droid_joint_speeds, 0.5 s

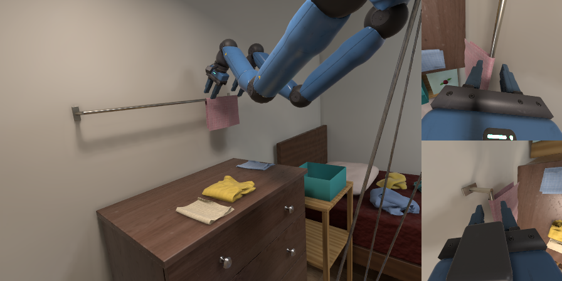R joints 4 47 95 3 -105 87, 730 -257 576, 61 0 -79, -79 0 -61, 40. L joints -28 55 77 -16 -97 -70, 731 -54 578, 61 0 -79, 79 0 61, 40. Torso joints 843. Base. Camera -78 763 558, 70 -69 -18, -71 -70 -10

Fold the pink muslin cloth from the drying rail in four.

[-0.01, 0.01, -0.08, -0.01, 0.02, 0.00, 0.64, 0.02, 0.02, -0.09, 0.03, 0.03, 0.01, 0.64, 0.000, 0.000, 0.000, 0.000]
